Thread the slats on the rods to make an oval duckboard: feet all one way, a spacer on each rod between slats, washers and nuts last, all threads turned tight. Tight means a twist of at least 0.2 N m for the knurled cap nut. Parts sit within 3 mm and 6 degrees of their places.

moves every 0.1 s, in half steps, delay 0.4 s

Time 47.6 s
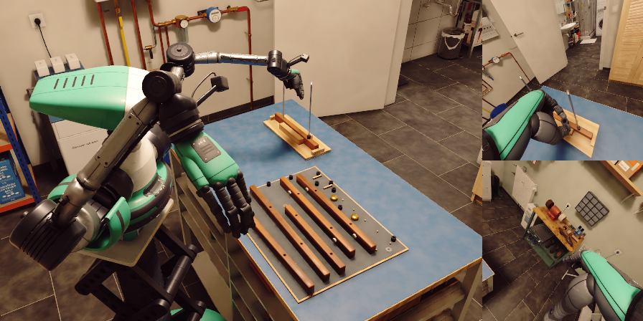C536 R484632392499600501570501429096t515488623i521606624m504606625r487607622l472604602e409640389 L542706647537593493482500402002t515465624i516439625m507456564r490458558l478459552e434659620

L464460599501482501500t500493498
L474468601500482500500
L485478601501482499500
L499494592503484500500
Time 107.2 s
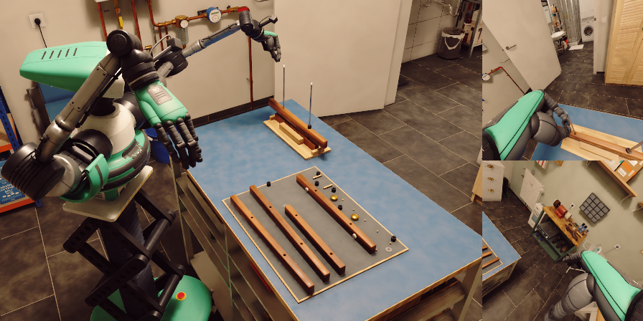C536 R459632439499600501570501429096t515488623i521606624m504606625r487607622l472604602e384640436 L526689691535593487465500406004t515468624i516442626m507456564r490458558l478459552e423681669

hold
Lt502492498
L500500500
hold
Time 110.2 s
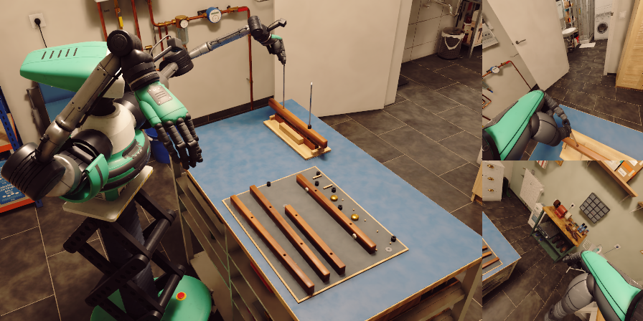C536 R460632439499600501570501429096t515488623i521606624m504606625r487607622l472604602e384640436 L531697697536593490473500404004t515468625i516442626m507456564r490458558l478459552e426682668

L500608500e482508507
L500612500e486508506
L500614500499500499500e493510504
L500612500
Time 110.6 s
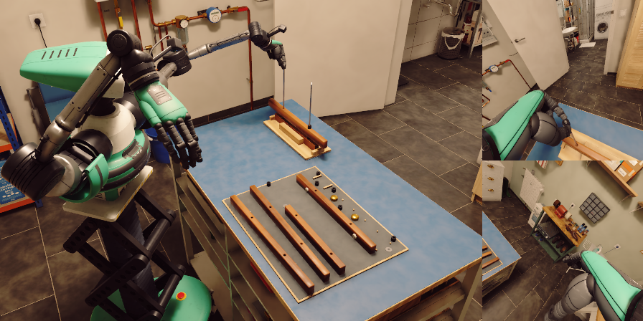C536 R459632439499600501570501429096t515488623i521606624m504606625r487607622l472604602e384640436 L531707697536593490473501404004t515468625i516442626m507456564r490458558l478459552e423682669

L497610500
L499598499499500501500
L500570500
L500542500
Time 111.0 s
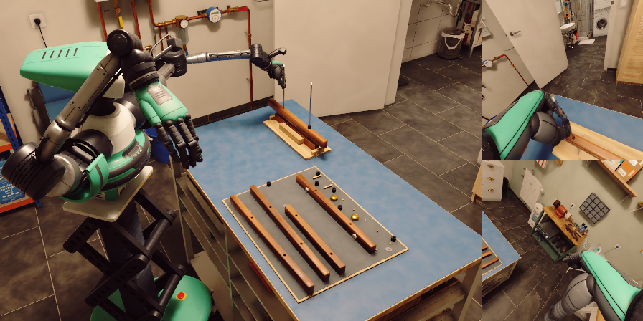C536 R459632439499600501570501429096t515488623i521606624m504606625r487607622l472604602e384640436 L531730697536593490472500404004t515468625i516442626m507456564r490458558l478459552e422684669

L497518500
hold
hold
L500498500
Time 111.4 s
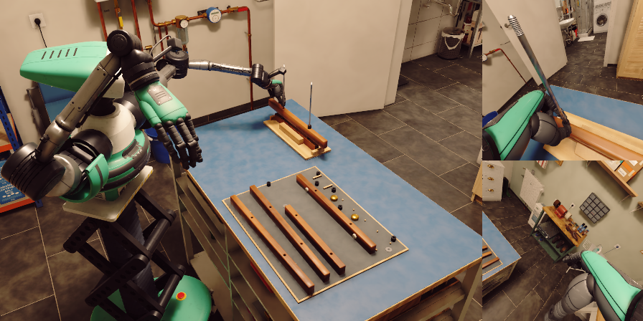C536 R460632439499600501570501429096t515488623i521606624m504606625r487607622l472604602e384640436 L531748698536593489473500404004t515468625i516442626m507456564r490458558l478459552e424685669

hold
hold
hold
Lt501496499i501504499
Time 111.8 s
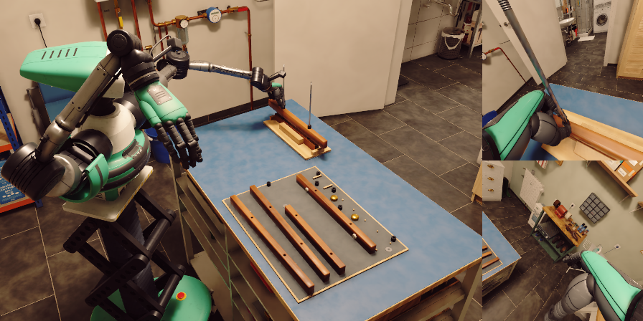C536 R459632439499600501570501429096t515488623i521606624m504606625r487607622l472604602e384640436 L531749698536593490473500404004t515468625i516442626m507456564r490458558l478459552e424685669

Lt500499500i500501500
Lt500501500i500499500
L500500500t500502500i500499500
Lt500502500i499498500
Lt500503500i499497500
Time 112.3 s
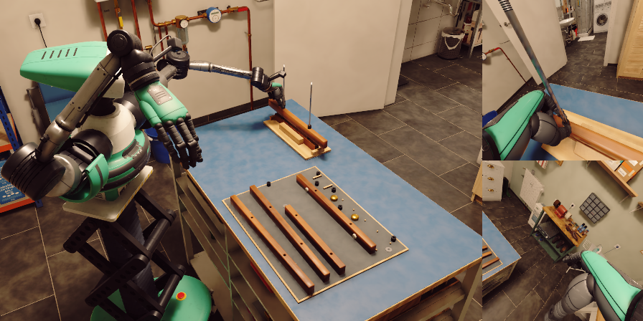C536 R459632439499600501570501429096t515488623i521606624m504606625r487607622l472604602e384640436 L531749698536593490473500404004t515468625i516441626m507456564r490458558l478459552e424685668

Lt500506500i499492499m500501503r500501502l500501502
Lt500504500m500501505r500503503
Lt500501500m500500504r500501506l501503503
Li500499500m500500502l501502503
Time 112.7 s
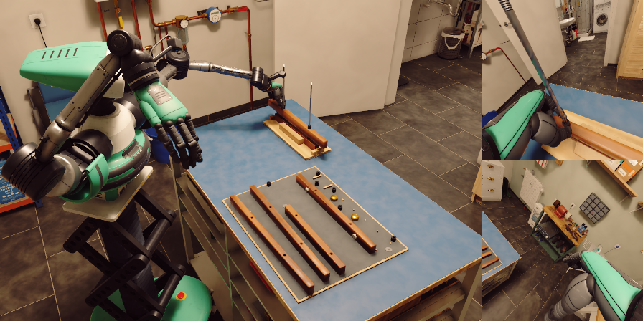C536 R459632439499600501570501429096t515488623i521606624m504606625r487607622l472604602e384640436 L531749698536593490473500404008t515470625i515439626m507456564r490458558l478459552e424685668

L496498501m500500502l501502503
L484494504r500500502l500500502
L473482507m500500502r500500502l500500502
L468466510m499500502
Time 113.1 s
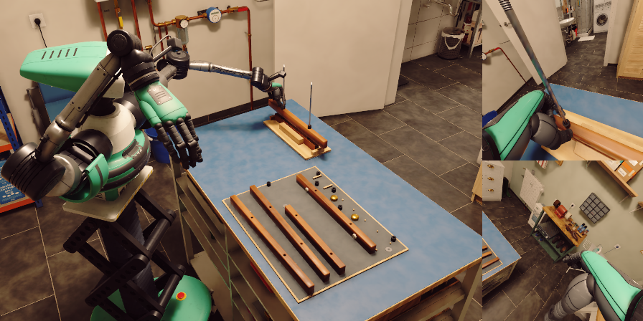C536 R459632439499600501570501429096t515488623i521606624m504606625r487607622l472604602e384640436 L531749698536593490473500404015t515474625i515432625m507457569r490460562l479461555e424685668

L473458507m499500502
L484460504m500500502l500499501
L496472501m500500502
hold
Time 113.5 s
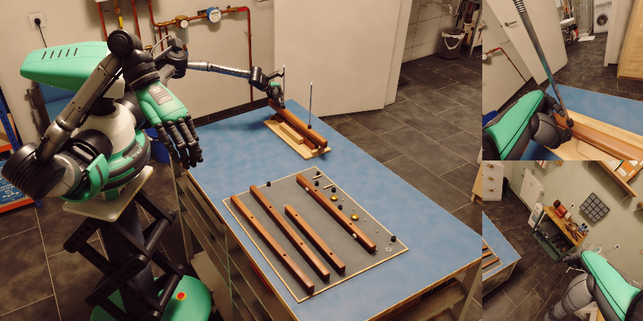C536 R460632439499600501570501429096t515488623i521606624m504606625r487607622l472604602e384640436 L527747699536593490473500404014t515474625i515432625m507457570r490459565l479462558e419683670

Lm500499502
L500500500
hold
Lt500501500i500498500m500500501
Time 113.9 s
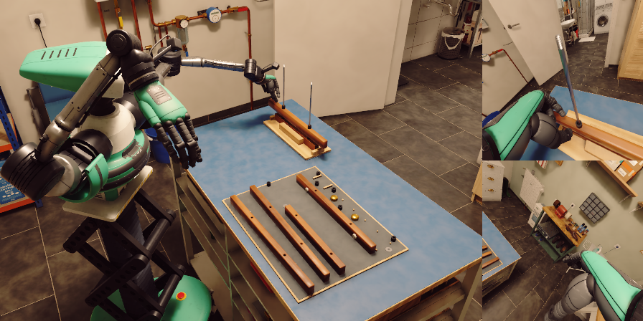C536 R459632439499600501570501429096t515488623i521606624m504606625r487607622l472604602e384640436 L524740699536593490473500404014t515474625i515432626m506457573r490459566l479461559e416682670

Lt500509501i500489502m499499511r499500503l500501501
Lt500523502i501479502m498491532r499500525l501502515
Lt500530500i503472500m497462547r496474551l499490538
Lt500529497i503477498m498441537r496447551l494459546
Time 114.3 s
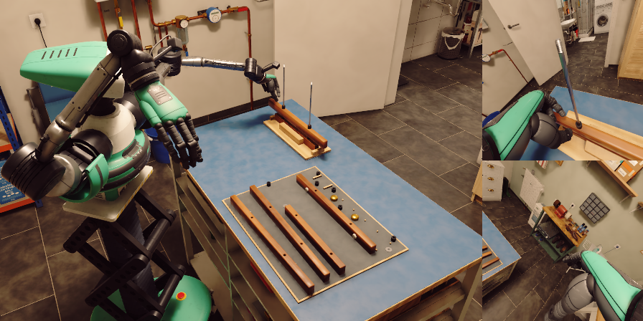C536 R459632439499600501570501429096t515488623i521606624m504606625r487607622l472604602e384640436 L524740699536593489473500404015t515474625i515432626m506457574r490459566l479461559e416682670

Li505483497m500448517r498437528l492438528
Lm501474503l495450506
Lm500491499r501481498l499473493
Ll500490495
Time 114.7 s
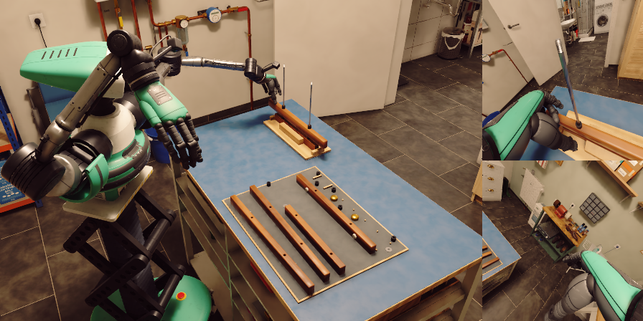C536 R459632439499600501570501429096t515488623i521606624m504606625r487607622l472604602e384640436 L525740699536593489473500404076t515503625i517402626m503422623r487437617l477450599e416682670

Lm500498499l500495497
hold
hold
hold
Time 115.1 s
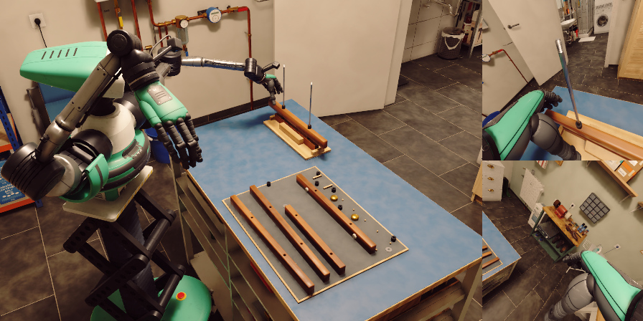C536 R459632439499600501570501429096t515488623i521606624m504606625r487607622l472604602e384640436 L524740699536593489473500404096t515512623i521394624m504394625r487394622l473399604e416682670

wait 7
L486492492t500490501i500510501m500506500r500505500l500505503
L469482480t500485501i500515501m500511500r500510500l500510505
L453474459503502500500t500485501i500515501m500513500r500511499l500511505e446492506
L446472438501506501500t500487500i500513500m500512500r500511499l500511503e442492505
L454480418500510503500t500487500i500513500m500512500r500511500l500512501e452494503
L470488405500512506500t500486500i500512500m500512500r500513500l500511500e473496502
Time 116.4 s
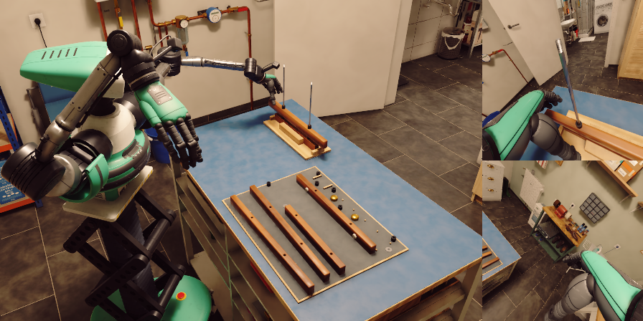C536 R460632439499600501570501429096t515488623i521606624m504606625r487607622l472604602e384640436 L523739698536593490473500404093t515506624i521401625m504397625r487397622l473402605e413681671

L488502393501514507500t500488500i500511500m500512500r500513500l500509499
L501512385501516507500t500496500i500505500m500512500r500512500l500503500
L508514381501518507500t500498500i500504500m500505500r500505500l500503500
L508514381503518508500t500498500m500504500r500505500
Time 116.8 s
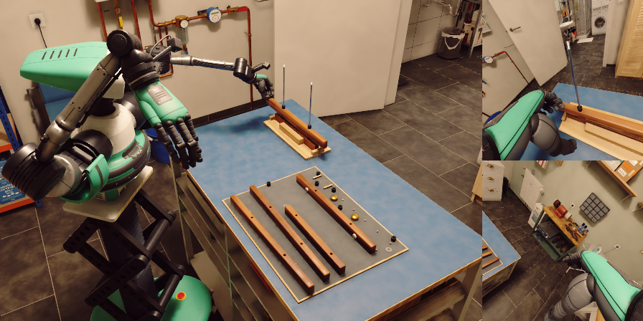C536 R459631439499600501570501429096t515488623i521606624m504606625r487607622l472604602e383640435 L513734685534593489468501405058t515489624i521419625m504414625r487412622l473418610e404680672

L508514381503518508500i500503500m500499500
L506514383503518506500t500499500i500501500m500502500r500502500
L506514383503518506500t500497500i500502500m500501500
L508514381504518507500t501491498i500504499m500503499
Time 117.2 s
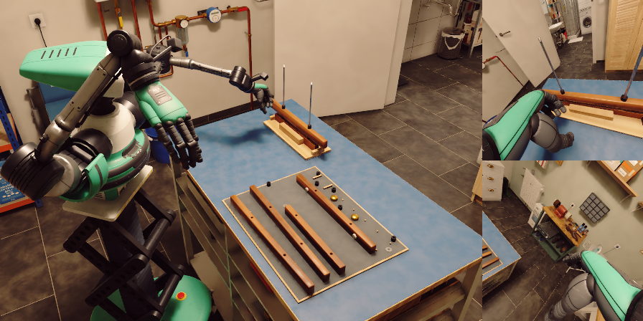C536 R460632439499600501570501429096t515488623i521606624m504606625r487607622l472604602e384640435 L513736661528595487458501409040t515481624i521427625m504425625r487424621l473424609e410680671

L509514383504516507500t500499500i500499500m500501500
L509516383503516506500t500502500
L508516384503518506500
L506514383504518507500
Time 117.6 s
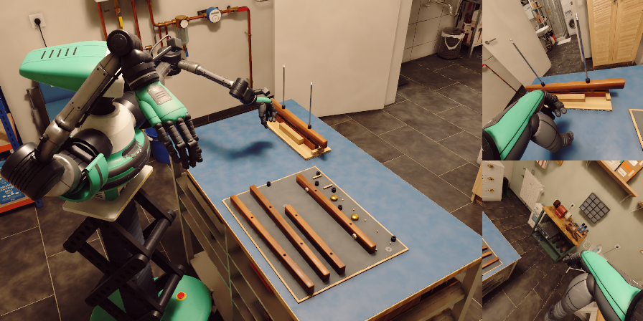C536 R459632439499600501570501429096t515488623i521606624m504606625r487607622l472604602e384640435 L515740637522597487447501415035t515478624i521429625m504427625r487427621l473425609e423683669

L508514381506518506500
L508514381504516504500e583516441
L508514381504516504500e580514433
L509512383504518504500
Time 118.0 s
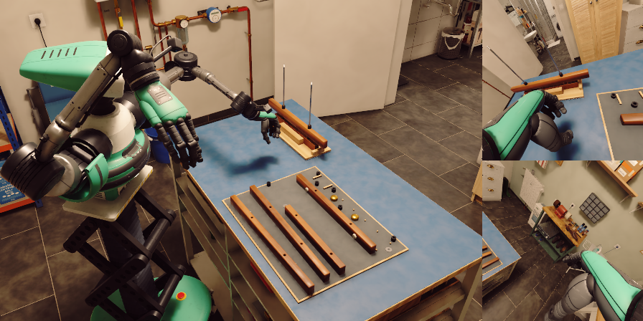C536 R460632439499600501570501429096t515488623i521606624m504606625r487607622l472604602e384640435 L517743612516598487437501422035t515478624i521428625m504428625r487427621l473425609e440688662

L506516383506518506500
L508514384506518506500
L508514381504516504500e559514406
L508514381506516503500e552510402
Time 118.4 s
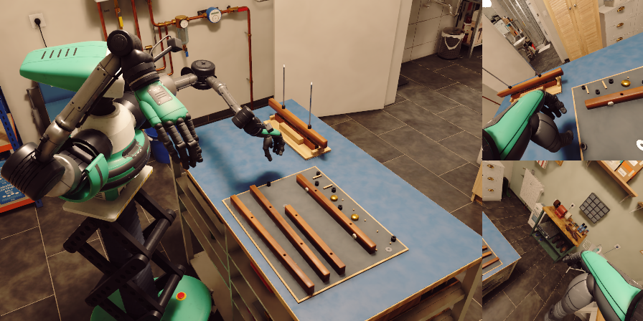C536 R460632439499600501570501429096t515488623i521606624m504606625r487607622l472604602e384640435 L518746587511599489428501431035t515478624i521428625m504428625r487427621l473425609e456692648

L508514381506518503500e543510399
L508514384506518503500e533510398
L508520390506518503500e525510401
L506528397506518503500e515512405
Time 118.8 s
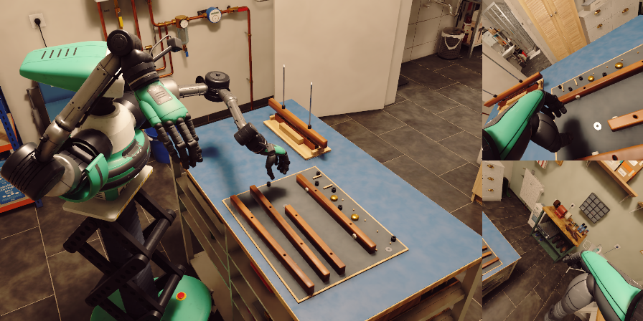C536 R459632439499600501570501429096t515488623i521606624m504606625r487607622l472604602e384640436 L520750563506600492420500440036t515478624i521428625m504428625r487427621l473425609e469696628

L505538415506516503500e506516419
L504542434504514501500e501516436
L503536458503510500500
L501522476500506500500
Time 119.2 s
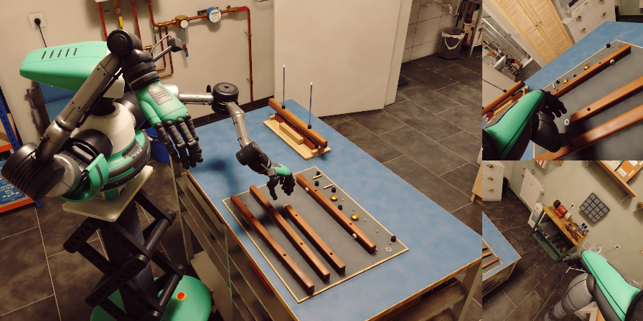C536 R459632439499600501570501429096t515488623i521606624m504606625r487607622l472604602e384640436 L521754539502600497413500451036t515478624i521428625m504428625r487427621l473425609e474698607

L501508490
L500502497500502500500
hold
hold
